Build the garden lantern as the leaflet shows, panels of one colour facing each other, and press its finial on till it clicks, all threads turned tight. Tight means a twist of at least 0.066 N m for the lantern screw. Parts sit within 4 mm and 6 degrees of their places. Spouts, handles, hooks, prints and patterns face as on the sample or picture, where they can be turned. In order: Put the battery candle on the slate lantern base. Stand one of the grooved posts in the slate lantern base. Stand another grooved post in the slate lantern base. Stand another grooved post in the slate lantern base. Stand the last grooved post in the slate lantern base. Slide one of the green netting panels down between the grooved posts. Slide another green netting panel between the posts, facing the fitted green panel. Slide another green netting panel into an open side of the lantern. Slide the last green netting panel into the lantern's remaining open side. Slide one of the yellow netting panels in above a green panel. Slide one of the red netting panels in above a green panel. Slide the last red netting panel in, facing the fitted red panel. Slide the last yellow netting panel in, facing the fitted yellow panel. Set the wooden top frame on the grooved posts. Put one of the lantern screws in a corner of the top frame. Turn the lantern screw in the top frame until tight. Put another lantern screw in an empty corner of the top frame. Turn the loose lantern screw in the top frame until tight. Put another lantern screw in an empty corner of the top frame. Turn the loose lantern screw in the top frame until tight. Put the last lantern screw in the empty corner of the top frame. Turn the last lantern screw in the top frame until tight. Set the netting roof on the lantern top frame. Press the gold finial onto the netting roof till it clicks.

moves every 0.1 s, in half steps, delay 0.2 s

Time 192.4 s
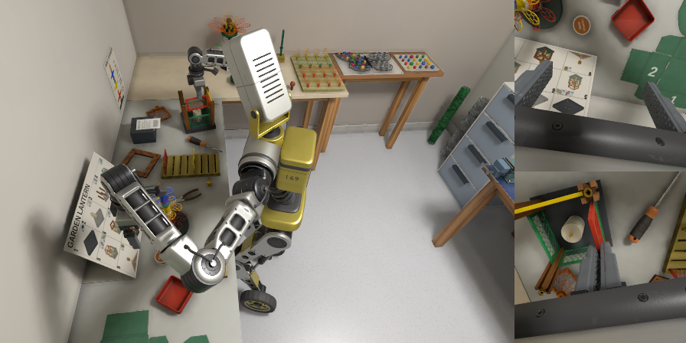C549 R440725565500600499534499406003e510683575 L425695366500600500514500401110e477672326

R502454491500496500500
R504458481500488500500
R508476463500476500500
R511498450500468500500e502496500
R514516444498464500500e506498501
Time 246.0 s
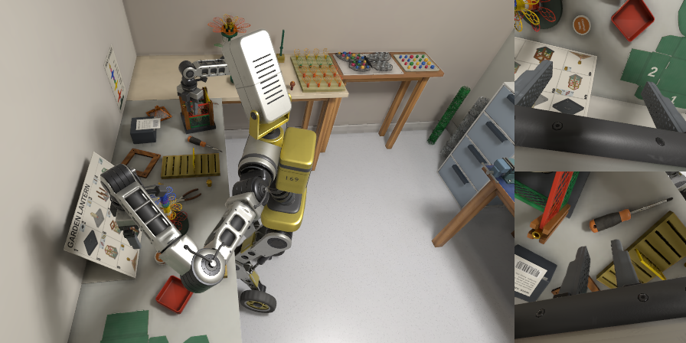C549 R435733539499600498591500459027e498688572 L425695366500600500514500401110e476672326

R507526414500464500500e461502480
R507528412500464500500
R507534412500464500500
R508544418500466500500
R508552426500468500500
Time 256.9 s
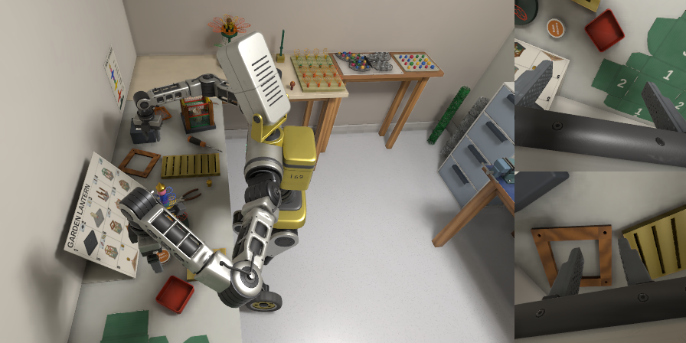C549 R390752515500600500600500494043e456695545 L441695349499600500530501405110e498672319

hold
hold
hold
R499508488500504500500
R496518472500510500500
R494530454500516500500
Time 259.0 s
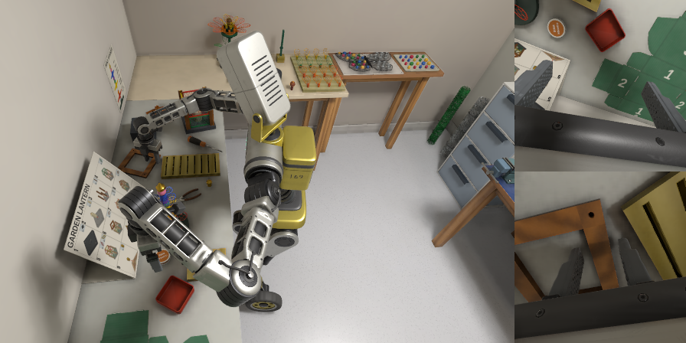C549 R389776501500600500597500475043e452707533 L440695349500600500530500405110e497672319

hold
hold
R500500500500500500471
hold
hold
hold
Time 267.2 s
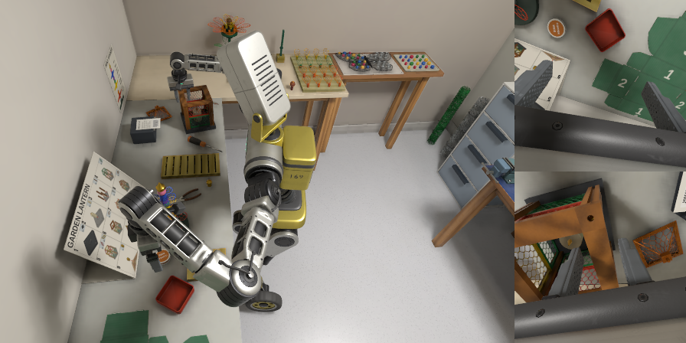C549 R419733569499600506406501466044e491688571 L440695349500600500530500405110e497672319

R499480426498472500500
R500490412498468500500
R501498405498466500500
R501506405500464498500
R501510405500464498500
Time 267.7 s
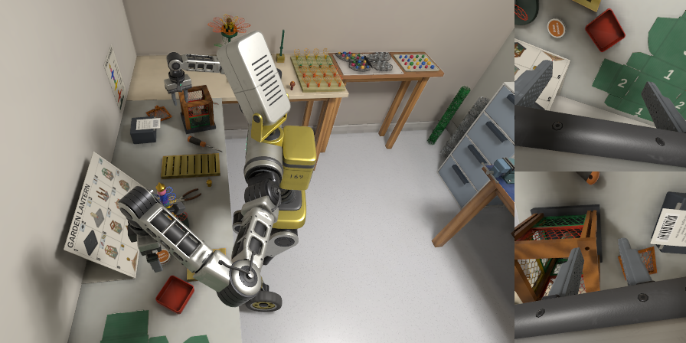C549 R419728547497600504419500442044e488688570 L440695349500600500530500405110e497672319

R500512403498464498500e468502485
R500512403498464498500e465498483
R499512406498464500500
R501514405498464500500
R501514405498466498500
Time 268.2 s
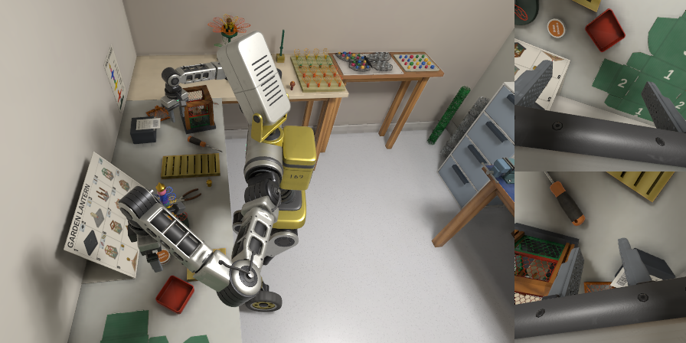C549 R419731524497600503440501420044e478689565 L440695349500600500530500405110e497673319

R501514405500466498500
R499512408500466498500
R501512414498466500500
R500510430498474500500
R501508449500482500500
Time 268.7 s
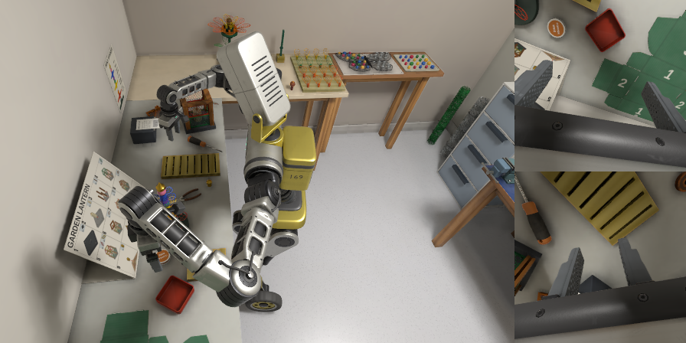C549 R420735499497600501469500405044e465691555 L440695349500600500530500405110e497672319

R500504473500490500500
hold
hold
hold
hold
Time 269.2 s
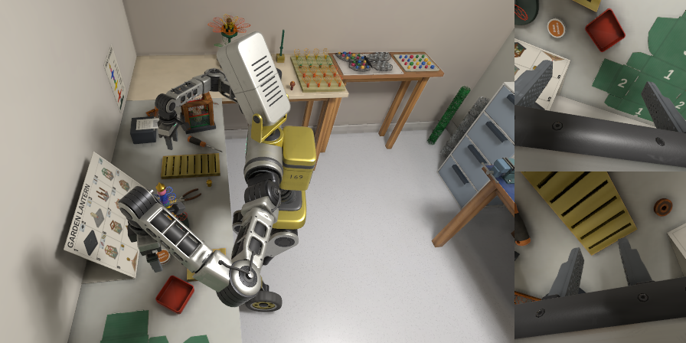C549 R420736492497600501477500403044e461692551 L440695349500600500530500405110e497672319

B500500495
B500500481
B500500463
L498500502 B500500451
R501500504 B500500448
B500500457
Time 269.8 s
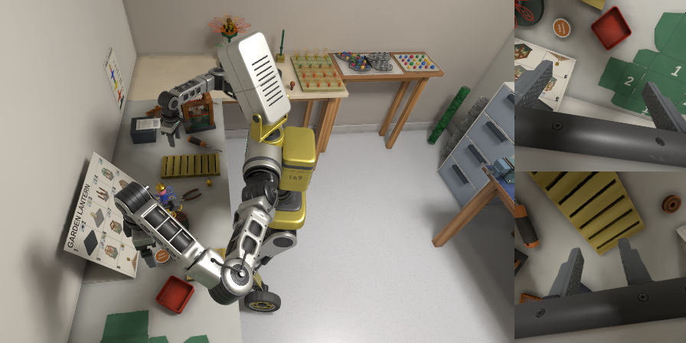C549 R424736500497600501470500405044e472692557 L433695356500600500523501403110e485672322

L500500500 B500500473
R499500496 B497500491
L502500498 B486500500
B471500502
R504498499500500500500 B457500501
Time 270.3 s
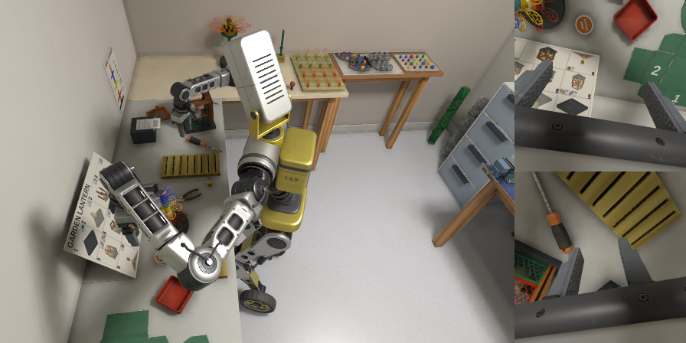C549 R431736511497600501460500409044e484692561 L424695367500600500512500401110e477672326

B447500500
B444500500
B447500500
B455500500
B467500500
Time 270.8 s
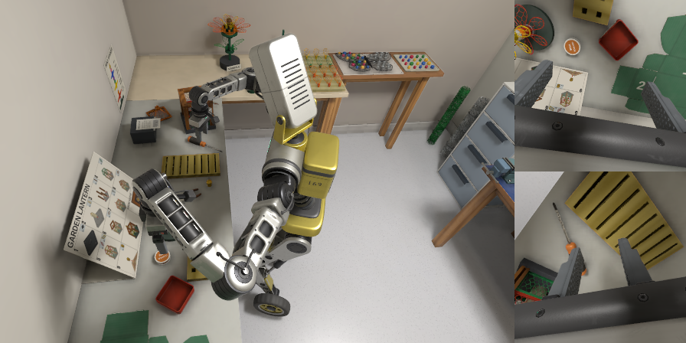C549 R456736505498600501460500408044e510692555 L450695361500600500512500401110e503672320

B483500500
B496500504
R496502501 B502500514
B502500527
R502498498 L502500498 B501500541
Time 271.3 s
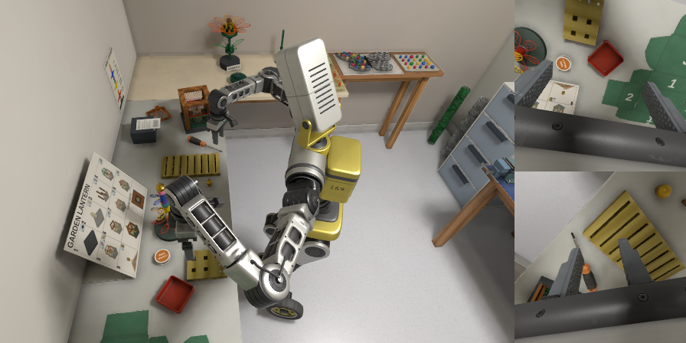C549 R467736502498600501461500408044e517692552 L463695358499600500513500401110e514672317

L503500497 B500500553
L502500498 B499500562
R500500498 B499500569
B499500573
B500500574
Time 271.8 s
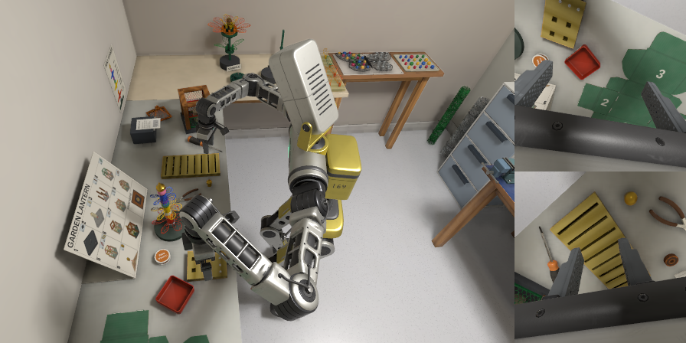C549 R456736483498600501478500402044e494692540 L479695340500600500531500405110e540673310

B500500573
L500500500 B500500569
B500500563
B500500553
B500500542
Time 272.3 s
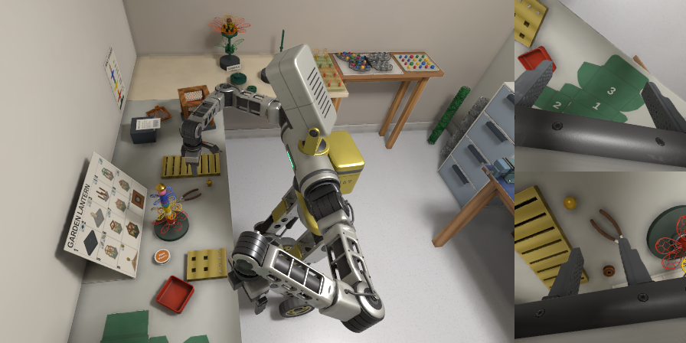C549 R448736452498600500505500400044e469692518 L508695321499600500556501417110e574673308

B500500529
R498500502 L498500500 B500500516
L496500501
hold
R500500502
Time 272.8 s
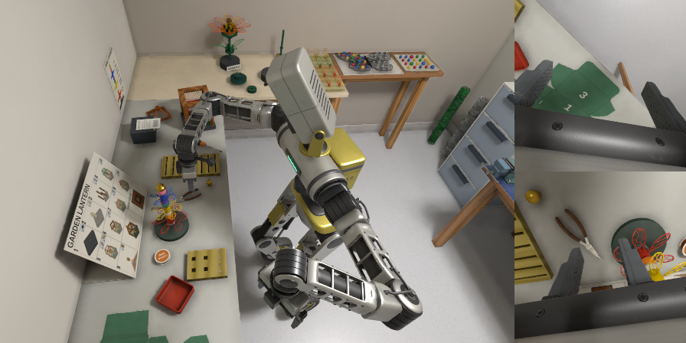C549 R447736438497600500517500401044e462692508 L522695315499600500565501424110e587673309

hold
hold
hold
R508500482500494500475
R516502463500486500500
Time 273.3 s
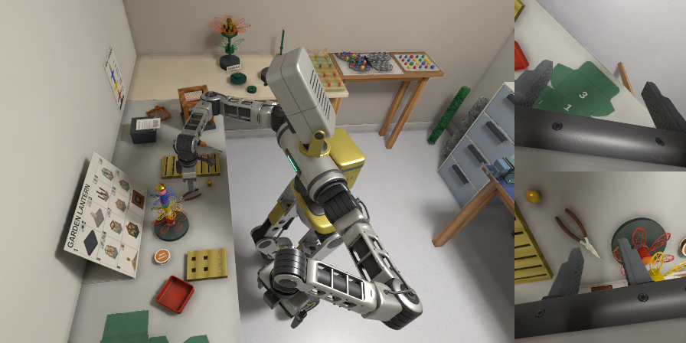C549 R447736438497600500517500401044e462692509 L522695315499600500565500424110e586672309

R525504441500476500500
R532504425500470500500
R538504415500466498500
R540504413500464498500
R540504413500464500500
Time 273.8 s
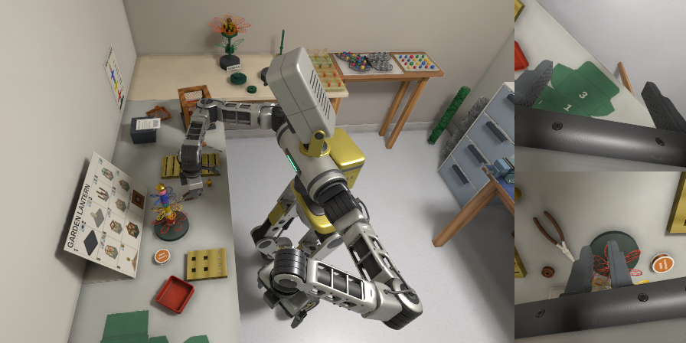C549 R456737420499600499542500409019e459693494 L522695315500600500565500424110e586672309

R540504413500466500500e500492412
R540506413500466500500
R540508413500464500500
R538510413500464498500
R538516413500466498500
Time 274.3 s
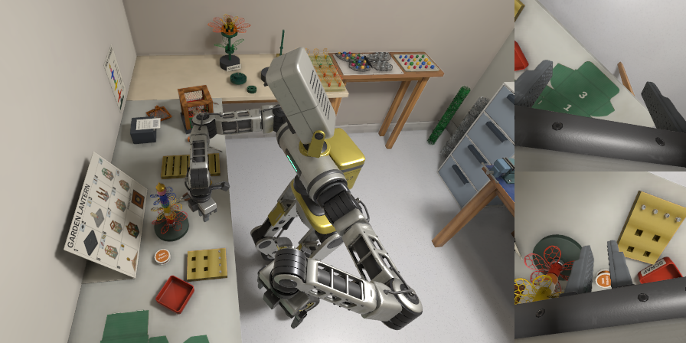C549 R466738398499600500567501426019e460692470 L522695315500600500565500424110e586673309

R540524413500466500500
R540534415500466500500
R535548422500468500500
R531562429498472500500
R522574446498478500500
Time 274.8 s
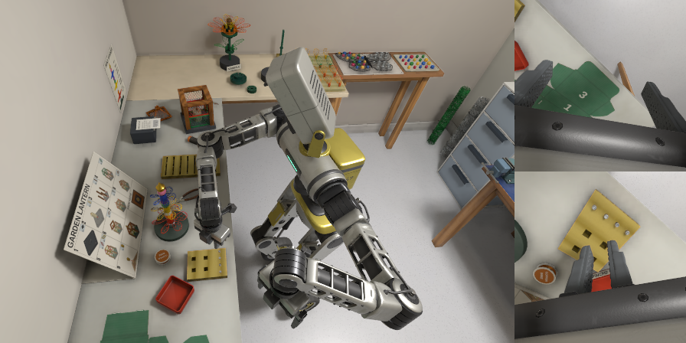C549 R476746375500600501587500451019e469695447 L522695315499600500565500424110e586673309

R516580463500484500500e533530464
R508570482500492500500
R504552491
R500528498
R500508500
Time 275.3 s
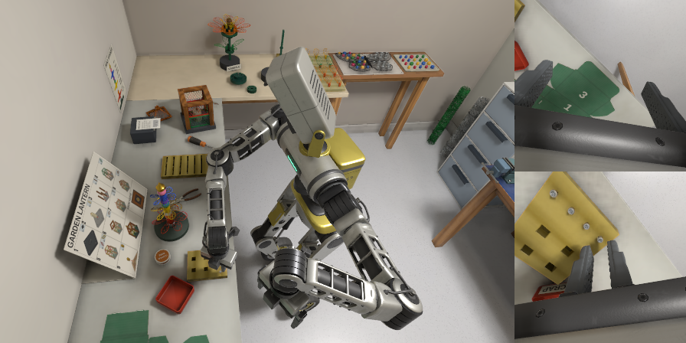C549 R480764366500600501593500462019e477703438 L522695315499600500565500424110e586672309

hold
hold
R500510500
R500518502
R500522502
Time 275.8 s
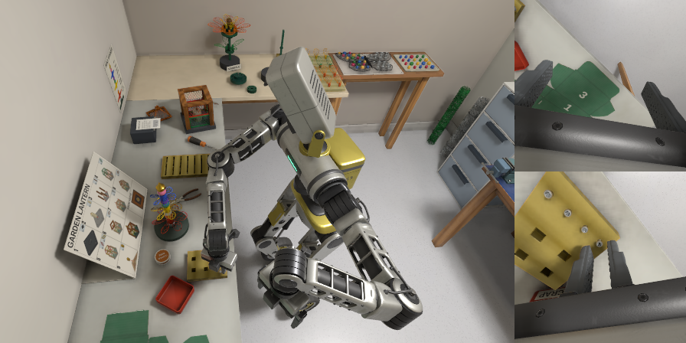C549 R480766366500600500592500462019e477704438 L522695315499600500565500424110e586672309

R498522500
hold
R500504500
hold
hold
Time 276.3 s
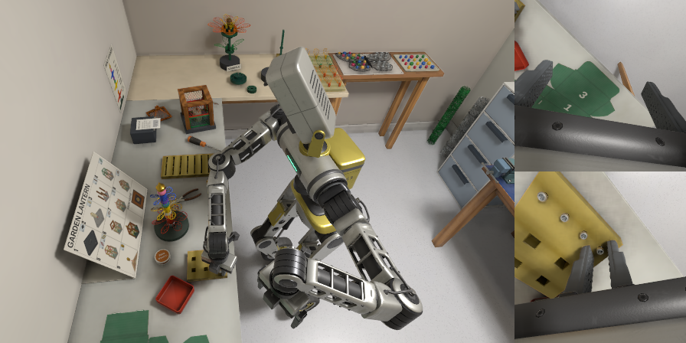C549 R480770366500600500592500462019e478706438 L522695315499600500565500424110e586672309

R500500500500498500488
hold
R500500500500500500500
hold
hold
R500500500500500500497
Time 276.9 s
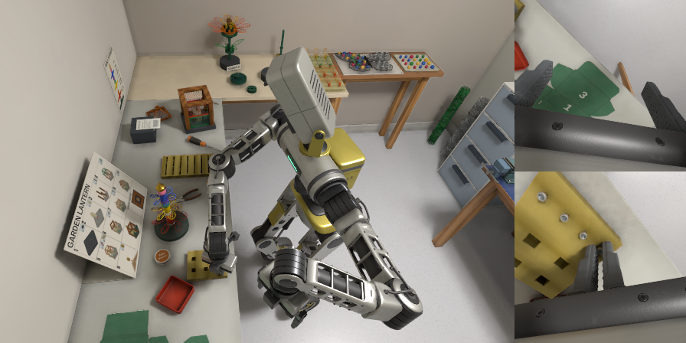C549 R480770366500600500593500462007e478706438 L522695315499600500565500424110e586672309

hold
hold
R498482500
R497464507
R490456529500494500500
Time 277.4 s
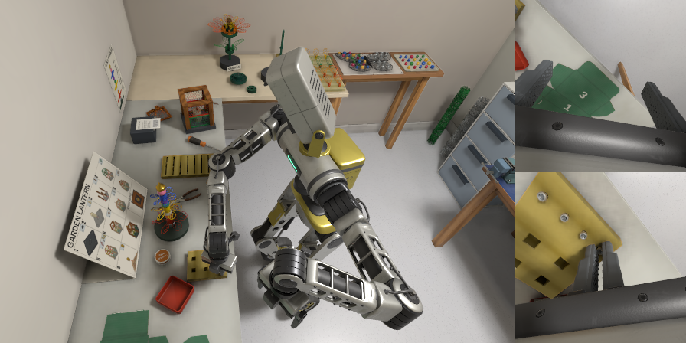C549 R480769366500600500593500462007e478706438 L522695315499600500565500424110e586672309

R484456555500490500500e454476558
R475460580500486500500e446476576
R472462595500482500500
R470466601500480498500
R470470603502480498500
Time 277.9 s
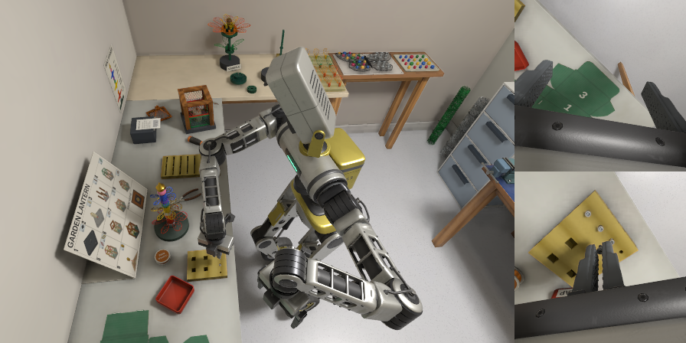C549 R475758383499600500596501472007e466700454 L522695315499600500565500424110e586672309

R468472604502480500500
R468474604500480500500
R468474604500480500500e487478606
R468476604502482500500
R470476603502480500500
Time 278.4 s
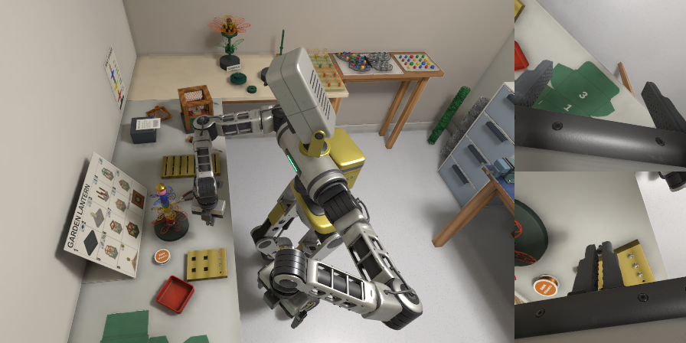C549 R466750410500600499600500490007e459696483 L522695315499600500565500424110e587672309

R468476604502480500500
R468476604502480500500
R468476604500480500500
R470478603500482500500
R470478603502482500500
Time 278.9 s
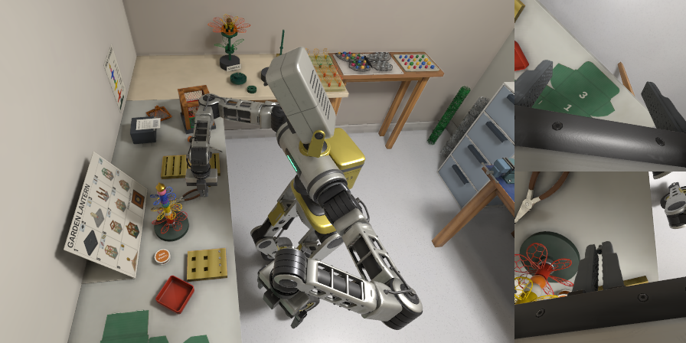C549 R458743439500600499600500509007e463692511 L522695315499600500565500424110e587672309

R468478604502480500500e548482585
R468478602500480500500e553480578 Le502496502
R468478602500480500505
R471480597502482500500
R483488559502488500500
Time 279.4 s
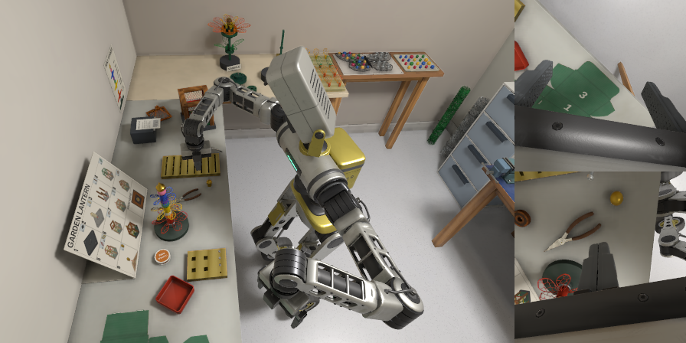C549 R449737467500600499596500527003e477688534 L522695315499600500565500424110e587672309

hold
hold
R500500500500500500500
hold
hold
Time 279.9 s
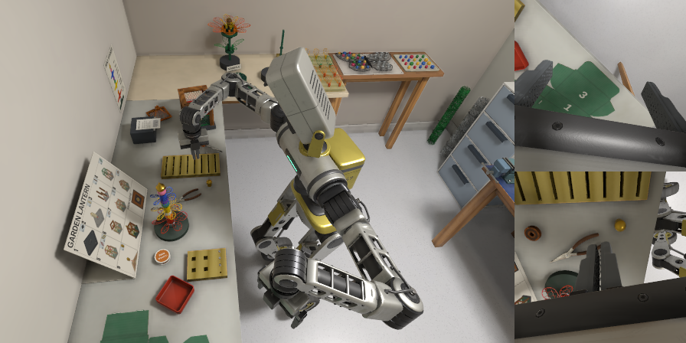C549 R447736474500600500595500532004e481688538 L522695315499600500565500424110e587672309

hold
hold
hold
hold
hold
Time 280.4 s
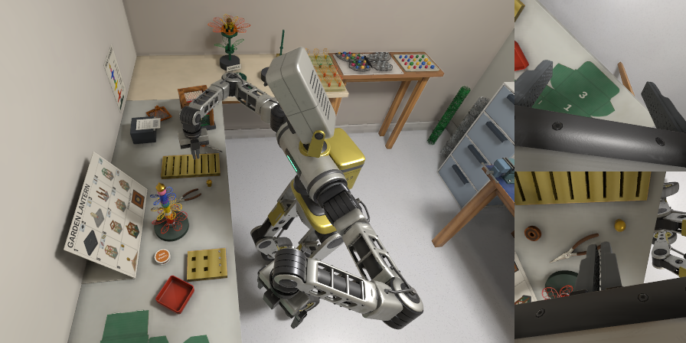C549 R447736474500600500595500532004e481688538 L522695315499600500565500424110e587672309

hold
hold
B500500493
B500500480
B500500463
R500500502 L498498502 B500500449
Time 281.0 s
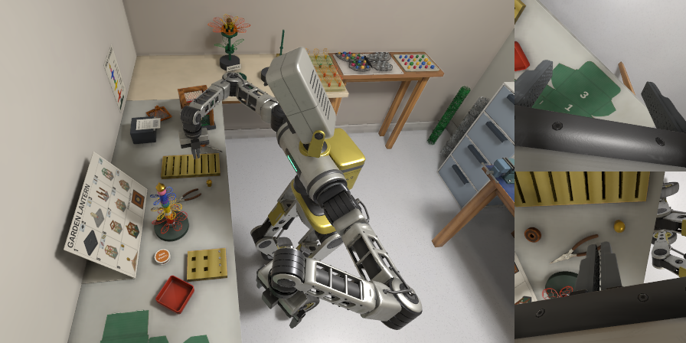C549 R448736477500600500596500529004e483688540 L519695316499600500563501422110e583672309

R500500502 B500500439
R500500502 L498500500 B500500434
B500500432
L498500500 B500500435
B500500444
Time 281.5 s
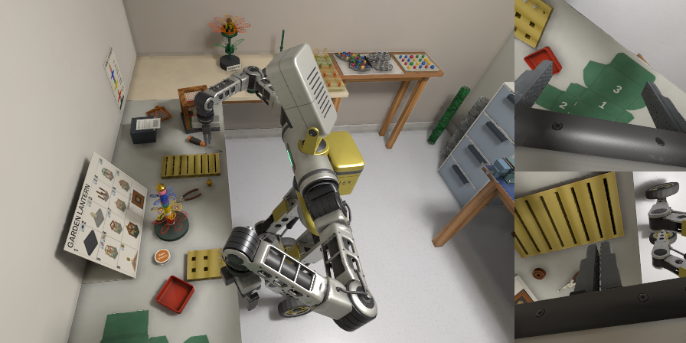C549 R460736503500600500600500507004e509688556 L492695329500600500544500410110e554672308

B500500456
L502500498 B500500471
R500500498 B500500487
L503500497
R498500498
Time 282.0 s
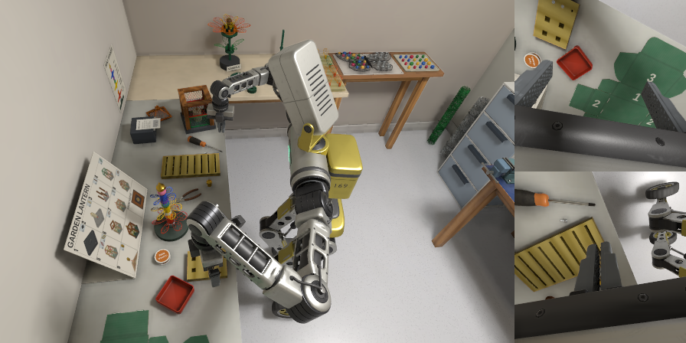C549 R471736517500600499600500493004e526688563 L478695341500600500531500405110e535672311

hold
R500500500
hold
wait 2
R496502501500508500510
R492506502500516500500
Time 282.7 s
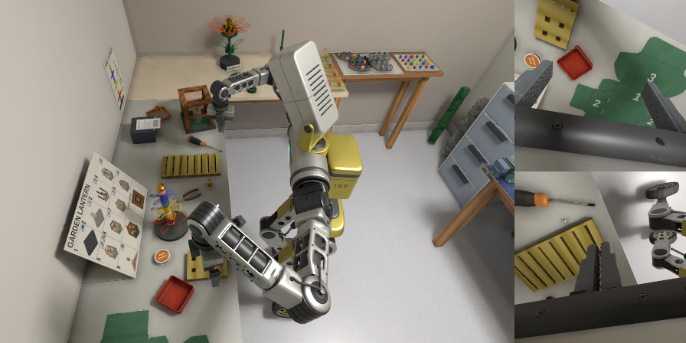C549 R470736517500600500600500493004e526688563 L478695340500600500531500405110e536672311

R490510502500526500500
R488512503500532500500
R484512504500536500500
R484512504500536500500
R484512504500538500500
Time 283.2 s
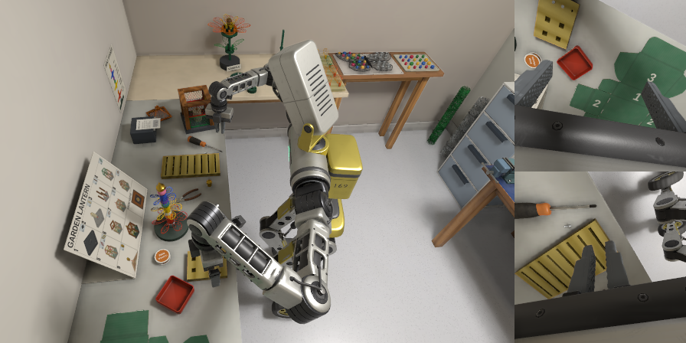C549 R468738517500600499596500472014e524689562 L478695341500600500531500405110e536672311

R484512502500538500500
R484514502500536500500
R484514504500536500500
R485512506500538500500
R484512504500538500500
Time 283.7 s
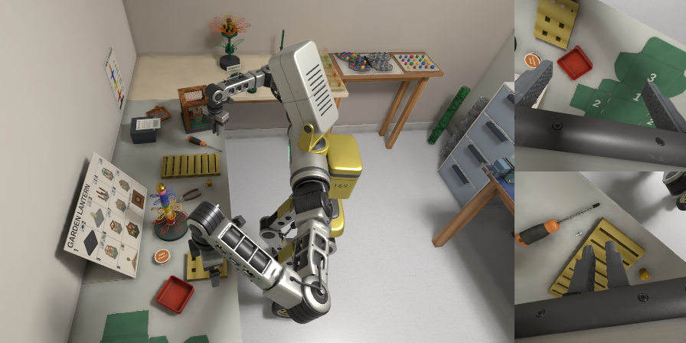C549 R464741518500600499581500441014e522690561 L478695340500600500531500405110e536672311

R484512502500536500500
R484512502500536500500
R484512504500538500500
R484514504502538500500e491498496
R484514504502536500500
